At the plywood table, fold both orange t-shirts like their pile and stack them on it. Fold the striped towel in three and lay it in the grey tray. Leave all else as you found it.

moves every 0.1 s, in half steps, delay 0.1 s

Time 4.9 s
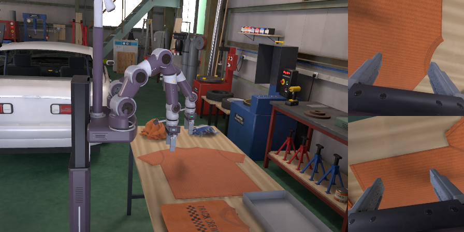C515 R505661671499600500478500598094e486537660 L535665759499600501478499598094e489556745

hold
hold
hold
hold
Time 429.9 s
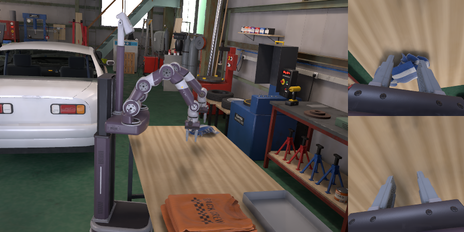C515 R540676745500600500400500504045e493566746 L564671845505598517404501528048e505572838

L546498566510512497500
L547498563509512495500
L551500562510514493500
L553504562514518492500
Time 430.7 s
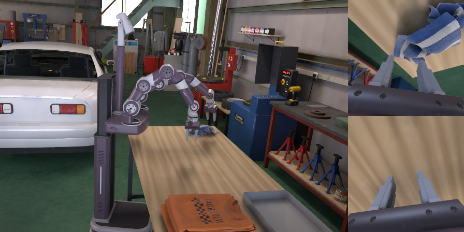C515 R540676746500600499400500504045e493566746 L589675875519593530415501553048e516587849

L558544548515524487500
L552548543516524489500
L542556538512516492500
L532562530
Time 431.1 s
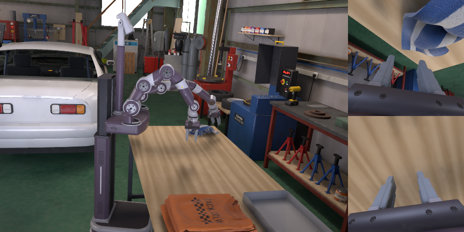C515 R540676746500600499400500504045e493566746 L601686885531588535425499566048e521602853

L521556521504502499500
L512544513
L504524505
L500506500
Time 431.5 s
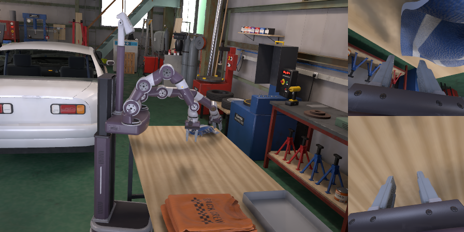C515 R540676746500600499400500504045e493566746 L606698890531588537426498567048e524619856

hold
hold
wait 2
L497498497
hold
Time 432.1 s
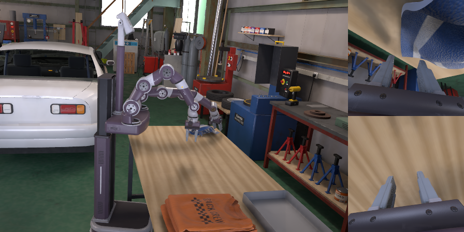C515 R540676746500600499400500504045e493566746 L606698890532587537426498568048e525620856

L497496497
hold
hold
hold
L500508500501500502496
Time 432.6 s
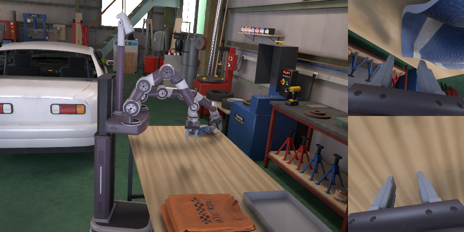C515 R540676746500600499400500504045e493566746 L606698890532587537426498568048e525620856

L502518501501500502495
L500522500
L498520499
L498512499
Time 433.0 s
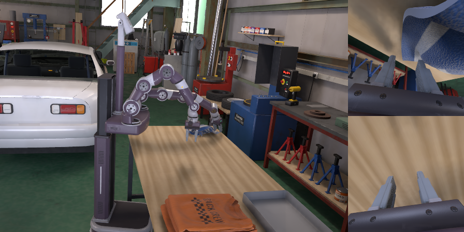C515 R540676746500600499400500504045e493566746 L607701890531588537426497568043e525626856

hold
hold
L496496499
hold
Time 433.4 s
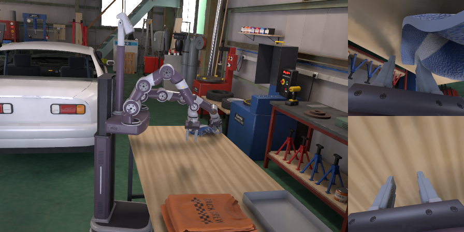C515 R540676746500600499400500504045e493566746 L607703890531588537426497568043e525628856

L496498499
L498500501
L499502502
L499504502
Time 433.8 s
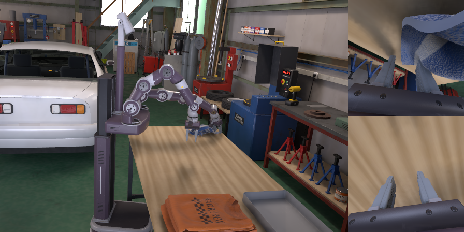C515 R540676746500600499400500504045e493566746 L607703890531588537426497568043e525629856

L500502500
L498504501
hold
hold
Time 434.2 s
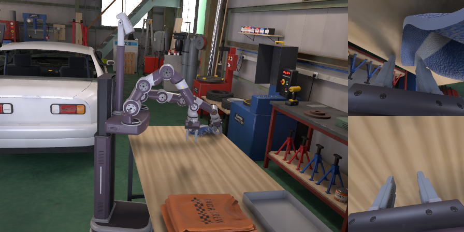C515 R539676746500600499400500504045e493566746 L607704890531588537426497567043e524633856

L496504501500500500497
hold
L494504502500500500497
L494504502
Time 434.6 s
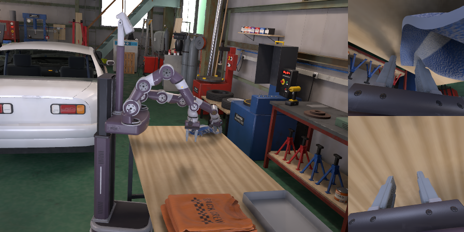C515 R539676745500600499400500504045e493566746 L607704891531587538426497567040e524633856

L494504502500500500497
L493504504
L493506504500502500497
hold
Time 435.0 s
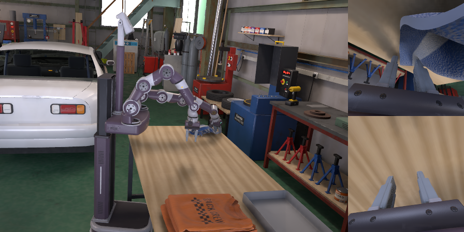C515 R540676745500600499400500504045e493566746 L607704891530587538426496567033e524632856

L492504502500500500497
L493506504
L492506502501500502497
L490506503
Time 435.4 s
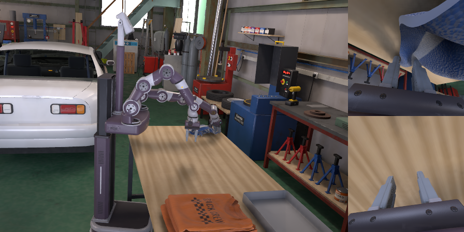C515 R540676745500600499400500504045e493566746 L606704892531587538427496568027e525630856

L492506502498500501497
L492506502
L492506502501500502497
L491506505
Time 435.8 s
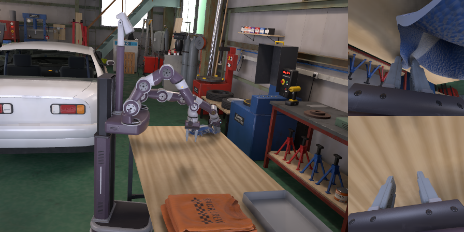C515 R539676745500600499400500504045e493566746 L606704892530587538427496568021e524630857

L492506502501500502497
L492506502501498504500
L492506502503498503497
L490506503503500503500
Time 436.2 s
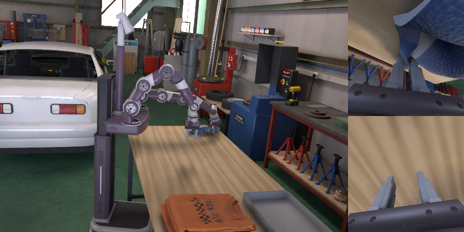C515 R539676745500600499400500504045e493566746 L605704893529587539427494568015e524631857

L492506502501500504497
L492506502501500502500
L492506502500500500497
L491506505
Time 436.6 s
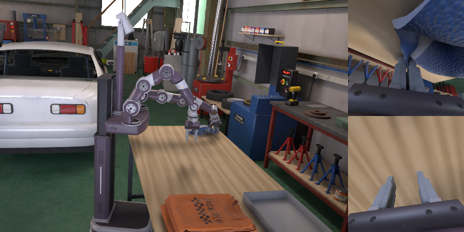C515 R539676745500600499400500504045e493566746 L605704893527587541427491567008e524632856

L490506503501500502497
L492506502
hold
hold
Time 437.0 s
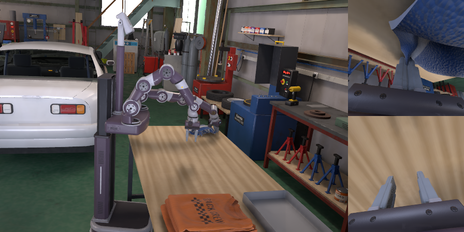C515 R540676745500600499400500504045e493566746 L604704894527587541427491567004e524631857

L494508502
hold
hold
L487490499496500495500
